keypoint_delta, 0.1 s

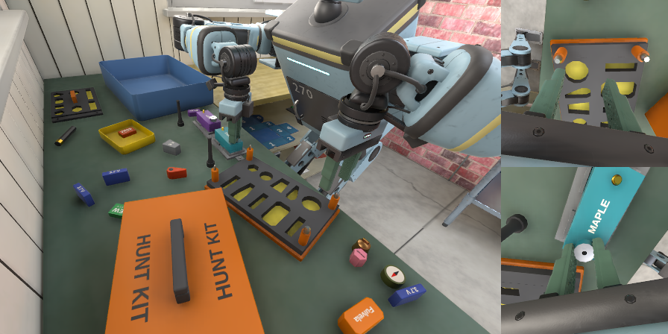R -21 359 594, -1 100 0, 36 0 93, 20. L 184 283 338, 1 100 0, -83 1 -56, 45. Base. Camera 419, 4 62 78, 100 -7 0

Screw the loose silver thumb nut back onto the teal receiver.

R500500499500500526500500478 L500499500500501500500501500 B500500500
